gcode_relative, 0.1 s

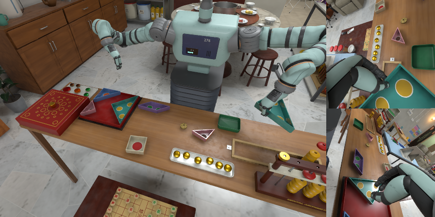R 298 -403 221, -1 0 -100, 63 77 -1, 12, tips 13 27 104, 18 52 105, 3 52 105. L 421 335 218, -28 26 -92, -69 61 38, 0, tips 13 -32 105, 17 -44 106, 3 -45 105. Base. Camera 1030 103 727, -68 -23 -70, -31 95 -1

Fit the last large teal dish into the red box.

T1 G91 G1 X0.0 Y0.0 Z0.0 A0.0 B0.0 C0.0 S12.1
T2 G91 G1 X1.8 Y-18.3 Z0.4 A0.4 B0.4 C-5.4 S0.0
